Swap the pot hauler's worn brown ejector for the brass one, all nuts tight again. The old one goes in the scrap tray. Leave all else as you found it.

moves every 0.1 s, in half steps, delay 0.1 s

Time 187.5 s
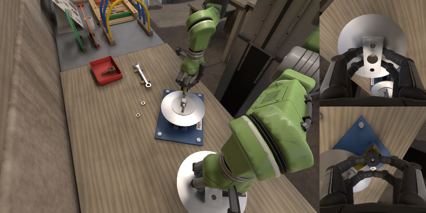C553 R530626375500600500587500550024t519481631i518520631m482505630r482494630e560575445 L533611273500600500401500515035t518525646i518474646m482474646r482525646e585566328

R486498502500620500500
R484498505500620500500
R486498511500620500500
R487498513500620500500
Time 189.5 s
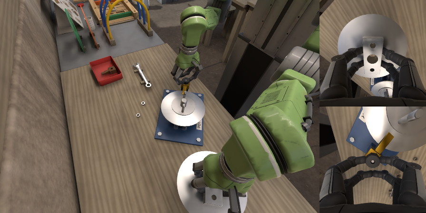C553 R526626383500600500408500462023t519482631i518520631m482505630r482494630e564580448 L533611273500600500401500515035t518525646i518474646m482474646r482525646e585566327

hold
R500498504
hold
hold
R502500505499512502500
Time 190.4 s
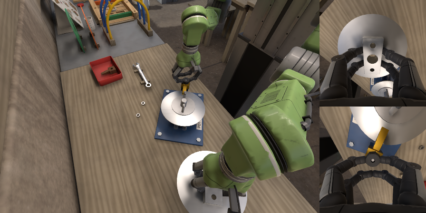C553 R527626384500600500402500482023t519482631i518520631m482505630r482494630e564581449 L533611273500600500401500515035t518525646i518474646m482474646r482525646e585566328

R501498503500506500500t500509494i501487494
hold
hold
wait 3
R500498500
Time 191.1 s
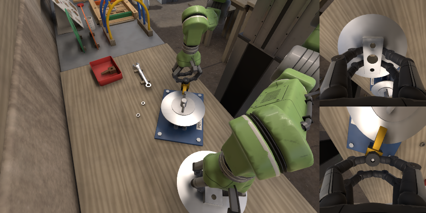C553 R527626384500600500402500482023t519481631i518520631m482505630r482494630e564582449 L533610273500600500401500515035t518525646i518474646m482474646r482525646e585565328

hold
hold
R501500503500500500500
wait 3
R501500503500500500500i501487495
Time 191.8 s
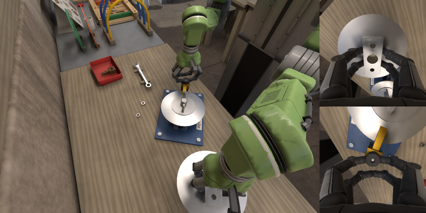C553 R527626384500600500402500482023t519481630i518520630m482505630r482494630e564582449 L533610273500600500401500515035t518525646i518474646m482474646r482525646e585565328

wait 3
Rt499507496i500491496m500493495r500507495
Rt500502499i500497499m500499499r500501499
Rt500499500i500501500m500502500r500498500
Rt500499500i500501500m500503500r500497500
Rt500498500i500502500m500503500r500497500
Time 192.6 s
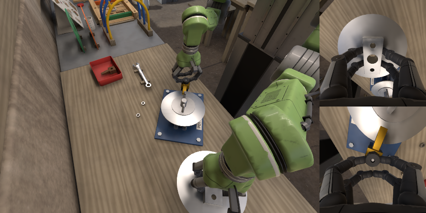C553 R527626384500600500402500481026t519480631i518521631m482507630r482492630e564582449 L533610273500600500401500515035t518525646i518474646m482474646r482525646e585565328

Rt500498500i500502500m500503500r500497500
Rt500494500i500506500m500508501r500492501
Rt500491501i500509500m500517501r500483501
Rt500495501i500506500
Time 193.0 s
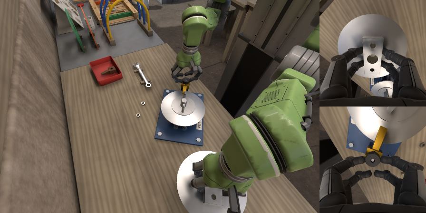C553 R527626384500600500402500482038t519474631i518527631m482516630r482483631e564582449 L533611273500600500401500515035t518525646i518474646m482474646r482525646e585565328

Rt500500499i500502500r500491500
Rt500502499i500498500
Ri500497500
R501498503498492499500i500497500
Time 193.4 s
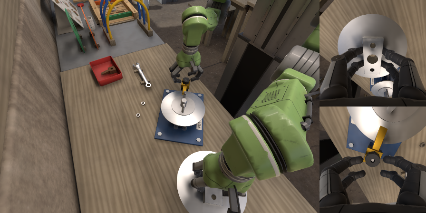C553 R527626384500600500402500482040t519473630i518529631m482526631r482474631e564582449 L533610273500600500401500515035t518525646i518474646m482474646r482525646e585565328

R494498499498456499500
R489496495500418500500
R488498492500398500500
R488498492499394502500
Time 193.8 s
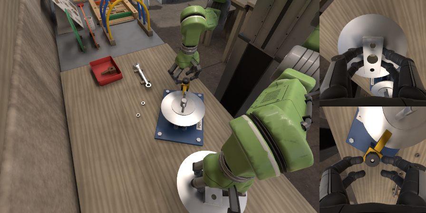C553 R525626382500600500423500436037t519473630i518526631m482526631r482474631e563581446 L533610273500600500401500515035t518525646i518474646m482474646r482525646e585565328

R491498491499392502500
R495500488500392500500
R497500487500394500500
R500498487498394499500t500503500i500496500m500496500r500503500
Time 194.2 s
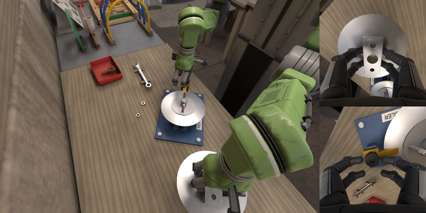C553 R523626379500600500491500400037t519473630i518526631m482526631r482474631e562581444 L533610273500600500401500515035t518525646i518474646m482474646r482525646e585565328

R504498487498394499500t500505500i500495500m500495500r500505500
R507498486500392500500i500495500m500495500r500505500
R510500489499394502500t500503500i500495500m500495500r500505500
R513500493499394502500t500498500i500495500m500495500r500505500
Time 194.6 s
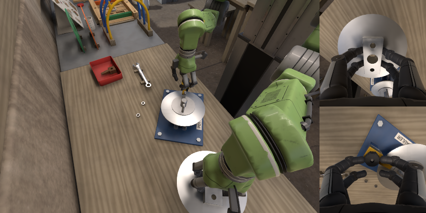C553 R524626376500600500564500423028t519478631i518521631m482521631r482480631e560580442 L533611273500600500401500515035t518525646i518474646m482474646r482525646e585565328

R514498494500394500500i500500499m500495500r500505500
R513498496500404500500i500500499m500495500r500505500
R509500500498442499500m500495500r500505500
R504500502498478499500m500495500r500505500
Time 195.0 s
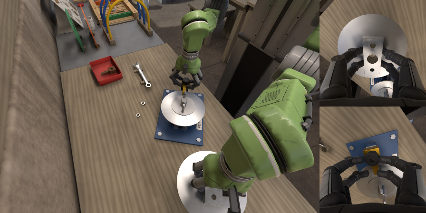C553 R526626374500600500597500477030t519476631i518521631m482515631r482486631e560579443 L533611273500600500401500515035t518525646i518474646m482474646r482525646e585565328

R501498503m500495500r500505500
Rm500495500r500505500
Rm500495500r500505500
R500500504500510500500m500495500r500505500
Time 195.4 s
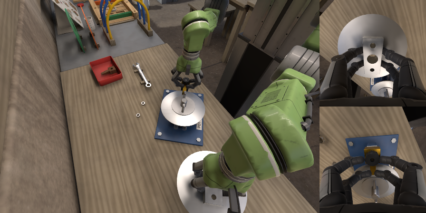C553 R526626374500600500598500479030t519476631i518521631m482509631r482491631e560579443 L533611273500600500401500515035t518525646i518474646m482474646r482525646e585565328

R495500506500548500500t500505499i500498499m500499499r500501499
R489498508500584500500t500508498i500494497m500495496r500504496
R487498512500600500500t500510497i500489496m500491494r500509494
R490498515500604500500t500509496i500488494m500490493r500510493
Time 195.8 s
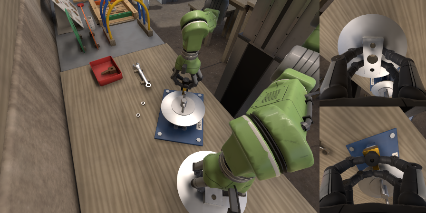C553 R524626376500600500575500434024t519480630i518520630m482506629r482494629e560580442 L533611273500600500401500515035t518525646i518474646m482474646r482525646e585565328

R493498514500604500500
R493498514499604502500
R495498515500604500500i500488495
R500500518501606498500t499506497i500490496m500492495r500508495
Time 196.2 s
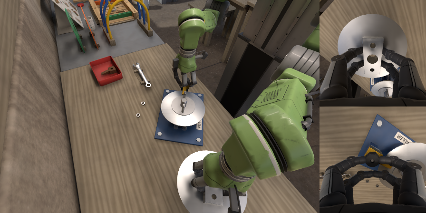C553 R523626378500600499518499402023t519481630i518519629m482506629r482494629e561581444 L533610273500600500401500515035t518525646i518474646m482474646r482525646e585565328

R504500518500606500500t499508496i500488495m500491494r500509494
R508500515500596500500i500488495
R506498510500558500500
Rt501510496i500487495m500488494r500512494
